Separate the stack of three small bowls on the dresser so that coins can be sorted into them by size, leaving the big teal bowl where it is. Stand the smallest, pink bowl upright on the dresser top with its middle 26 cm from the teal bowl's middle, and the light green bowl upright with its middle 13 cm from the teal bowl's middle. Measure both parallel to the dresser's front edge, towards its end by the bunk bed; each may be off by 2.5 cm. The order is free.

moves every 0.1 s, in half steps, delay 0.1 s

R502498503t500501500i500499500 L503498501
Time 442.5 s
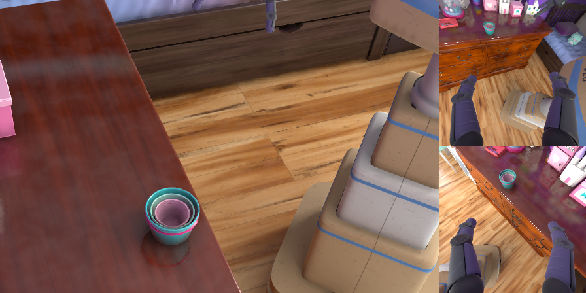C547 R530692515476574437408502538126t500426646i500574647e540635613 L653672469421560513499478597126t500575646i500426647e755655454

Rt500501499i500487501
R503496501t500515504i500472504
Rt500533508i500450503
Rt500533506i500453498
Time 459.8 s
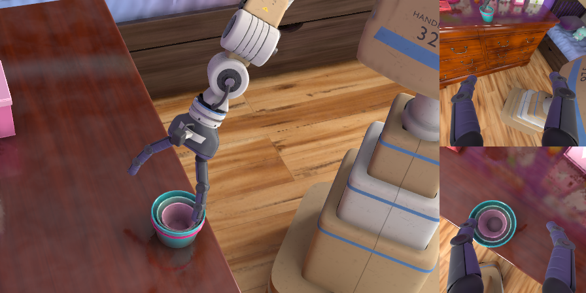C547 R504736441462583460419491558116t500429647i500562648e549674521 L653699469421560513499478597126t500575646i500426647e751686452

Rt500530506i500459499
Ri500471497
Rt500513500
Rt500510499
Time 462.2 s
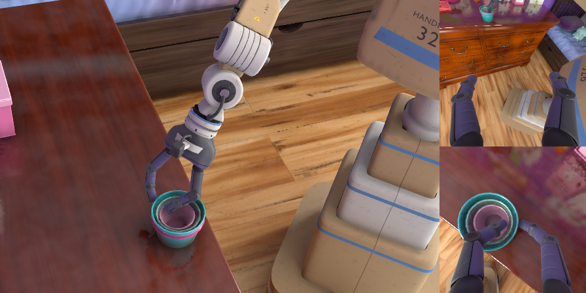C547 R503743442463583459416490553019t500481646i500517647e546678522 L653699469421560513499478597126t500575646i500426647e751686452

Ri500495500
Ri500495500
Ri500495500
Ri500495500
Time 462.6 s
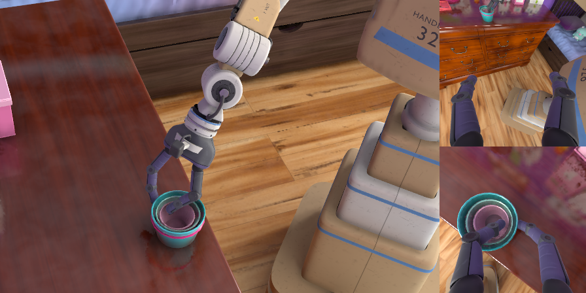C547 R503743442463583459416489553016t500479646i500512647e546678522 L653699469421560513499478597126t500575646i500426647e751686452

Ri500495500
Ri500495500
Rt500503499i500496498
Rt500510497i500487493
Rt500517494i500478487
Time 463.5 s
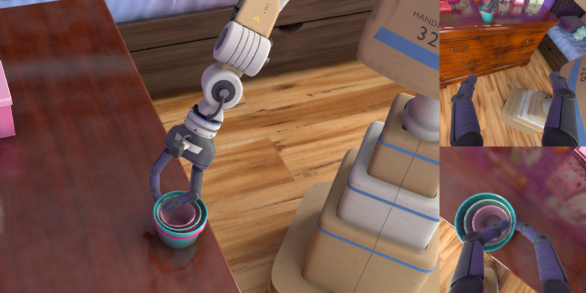C547 R503743442464583458416490553003t500484644i500504645e546678522 L653699469421560513499478597126t500575646i500426647e751686452

R500496504495500491500
R501498506490500487500
R500498507489500486500
R500498507493500488500
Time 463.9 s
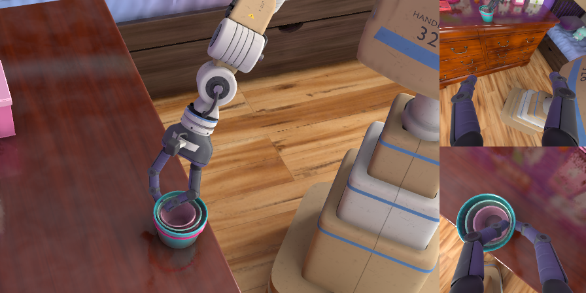C547 R503743442470584454416499554003t500484645i500504644e543678525 L653699469421560513499478597126t500575646i500426647e751686452

hold
R504496502
hold
hold
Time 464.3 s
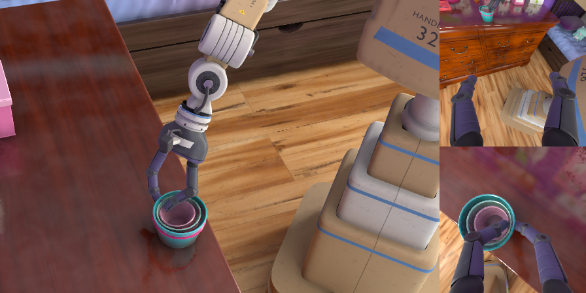C547 R503743442473584453416503554003t500484645i500503644e543679526 L653699469421560513499478597126t500575646i500426647e751686452

Ri500476486
hold
R504494502
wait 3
Rt500510496i500487494
Rt500500499i500499500
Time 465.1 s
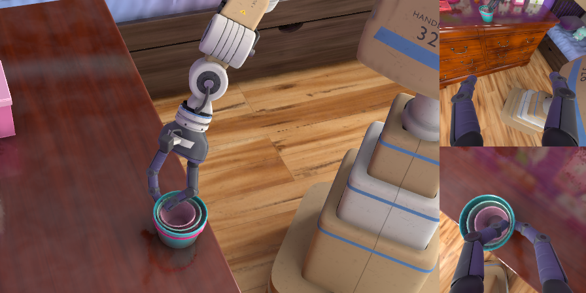C547 R503743442473584453416503553003t500484645i500504644e543679525 L653699469421560513499478597126t500575646i500426647e751686452

Rt500498500i500502500
Rt500496500i500504499
Rt500493501i500512500
Rt500492501i500514501
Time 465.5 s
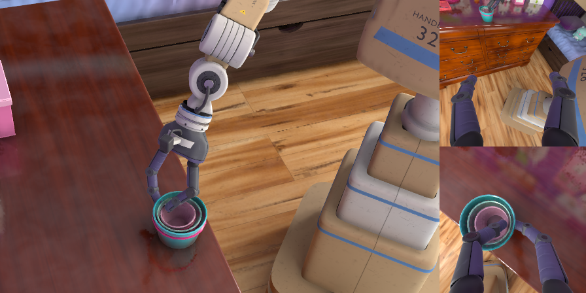C547 R503743442473584453416503553011t500480645i500508645e543679525 L653699469421560513499478597126t500575646i500426647e751686452

Rt500495501
Rt500501500i500505501
Rt500505500
hold
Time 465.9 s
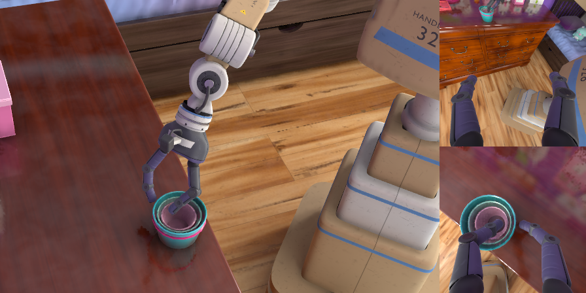C547 R503743442473584453416503553028t500476646i500520646e543679525 L653699469421560513499478597126t500575646i500426647e751686452

R504498502502500503500
R506498499506500510500
R508498498509500515500
R510498497510500517500
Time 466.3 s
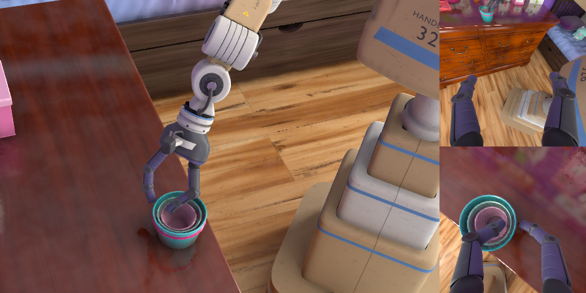C547 R503743441469584455415497553024t500479646i500520646e546678523 L653699469421560513499478597126t500575646i500426647e751686452

R508500498511500519500
R506502499511500519500
R504502502510502517500
R505500504510502517500
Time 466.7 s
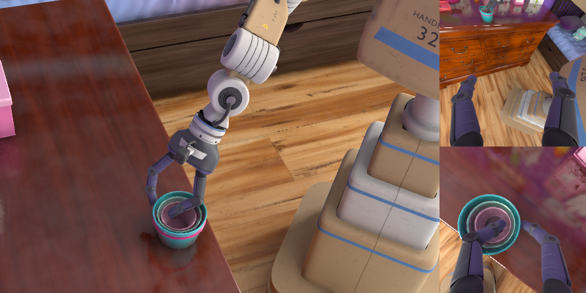C547 R504743440458582462417481552024t500479646i500520646e552679517 L653699469421560513499478597126t500575646i500426647e751686452

R505500504508500514500
R505500504504500507500
hold
hold
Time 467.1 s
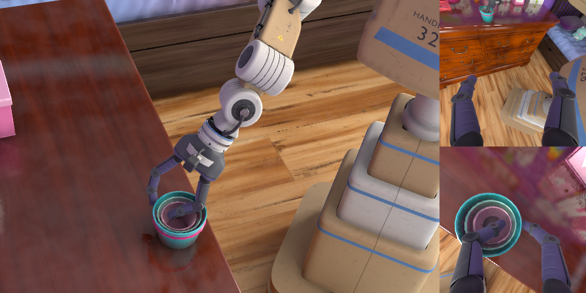C547 R504744439451580466419472552024t500479646i500520646e555680515 L653699469421560513499478597126t500575646i500426647e751686452

hold
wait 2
R502500508
R501500509
hold
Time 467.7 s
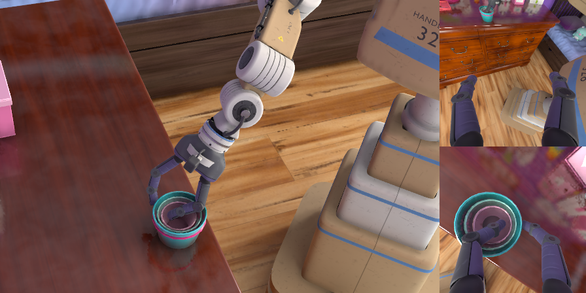C547 R504744440451580466419472552024t500479646i500520646e555680515 L653699469421560513499478597126t500575646i500426647e751686452

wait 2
Rt500504500i500496500
hold
Rt500504500i500495500
Ri500495500
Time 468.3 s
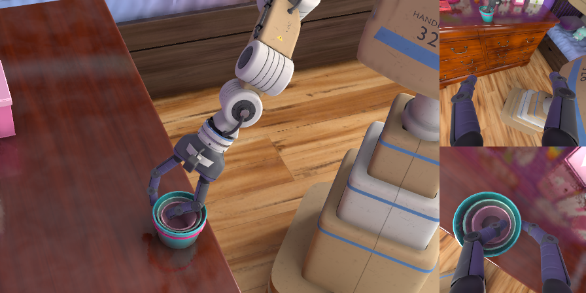C547 R504744440451580466419472552017t500483646i500516646e555680515 L653699469421560513499478597126t500575646i500426647e751686452

Rt500499500i500495500
Rt500499500i500495500
Ri500495500
Rt500504499i500497498
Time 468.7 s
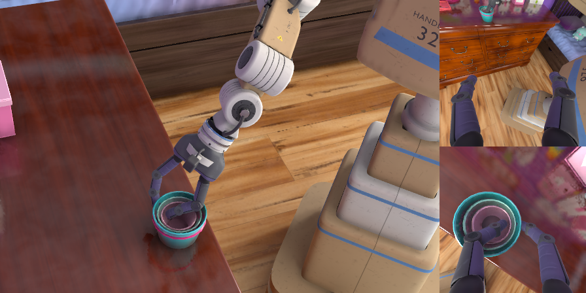C547 R504744440451580466419472552014t500482646i500512647e555680515 L653699469421560513499478597126t500575646i500426647e751686452

Rt500507498i500492496
Rt500511496i500487494
Rt500510496i500486493
Rt500509497i500486494
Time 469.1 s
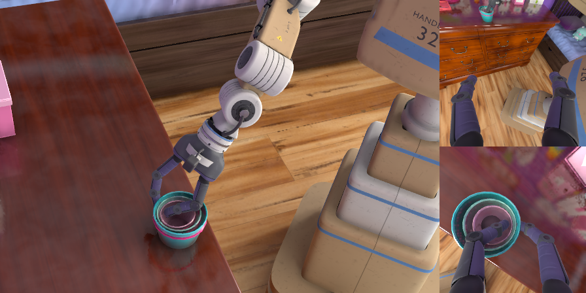C547 R504744440451580466419472552007t500486645i500510645e555680515 L653699469421560513499478597126t500575646i500426647e751686452

hold
hold
hold
hold
hold
hold
hold
hold
hold
hold
hold
hold
hold
hold
hold
hold
hold
hold
hold
hold
hold
hold
Rt500509496
hold
hold
hold
Rt500508497
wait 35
Rt500509496
hold
hold
hold
hold
hold
hold
hold
hold
hold
hold
hold
hold
hold
hold
hold
hold
hold
hold
hold
hold
hold
hold
hold
hold
hold
R501496506496500493500
R501494506491500485500
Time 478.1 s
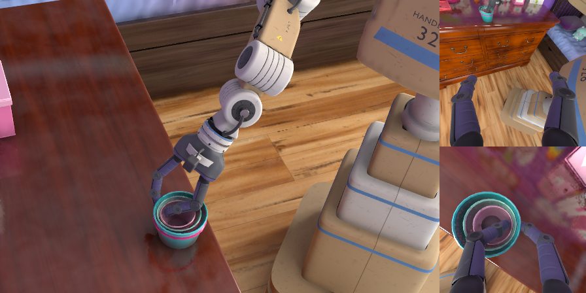C547 R504744440453581465418475552006t500487645i500510646e554679516 L653699469421560513499478597126t500575646i500426647e751686452

R500494507489500481500
R500496507486500480500t500508497
R501496506486498480500t500509497
R501494506487498482500
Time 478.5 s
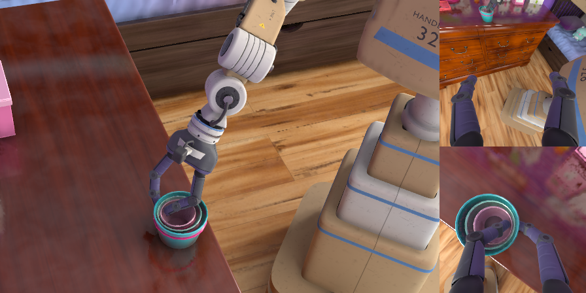C547 R504744440465583457416492554005t500487645i500509645e547679521 L653699469421560513499478597126t500575646i500426647e751686452

hold
R503496505498500497500t500509496
Ri500487495
hold
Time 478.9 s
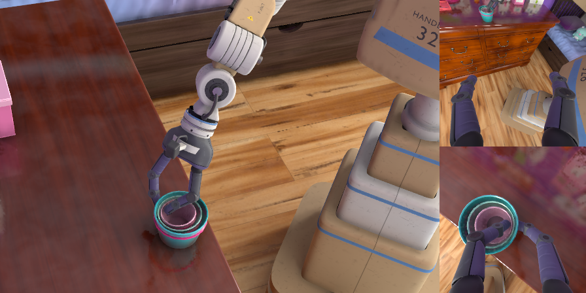C547 R504744440469584455416498554005t500487645i500509645e545679523 L653699469421560513499478597126t500575646i500426647e751686452

hold
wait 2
R504496502
hold
hold
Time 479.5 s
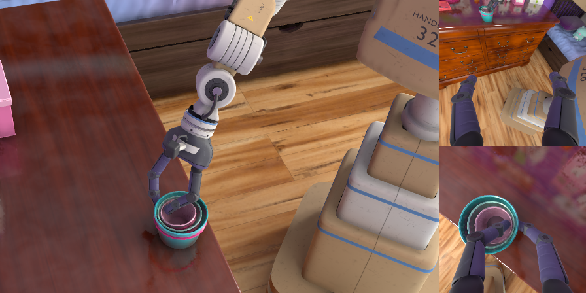C547 R504744440469584455416498553005t500488645i500509646e546679523 L653699469421560513499478597126t500575646i500426647e751686452

hold
hold
hold
hold
Ri500486494
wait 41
Rt500501500i500506499
Rt500501500
Rt500501500i500506499
Rt500500499i500506499
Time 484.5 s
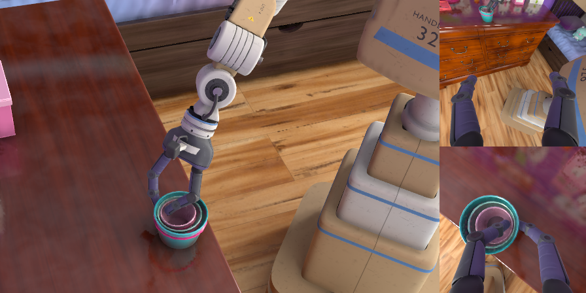C547 R504744440469584455416498553010t500487645i500514645e546679523 L653699469421560513499478597126t500575646i500426647e751686452

Ri500507499
Ri500509501
Rt500501500i500511501
Ri500510501
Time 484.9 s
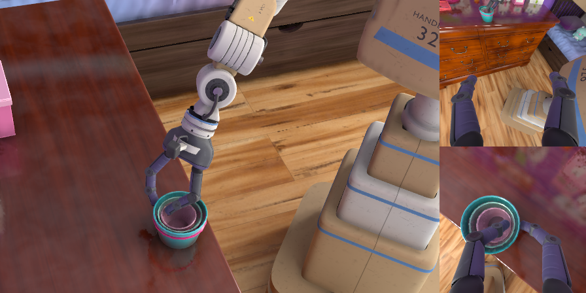C547 R504743440469584455416498553019t500487645i500522645e546679523 L653699469421560513499478597126t500575646i500426647e751686452

hold
hold
hold
hold
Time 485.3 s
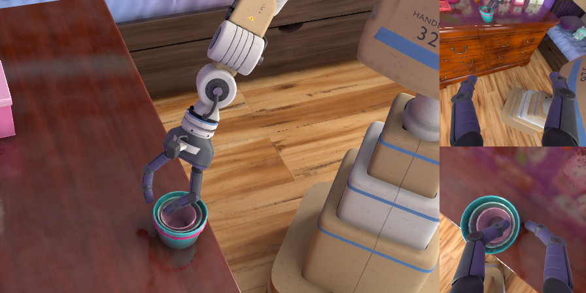C547 R504743440469584455416498553026t500487645i500530646e546679523 L653699469421560513499478597126t500575646i500426647e751686452

R500498504
R499496505
R500494507
R500490507
R500488507
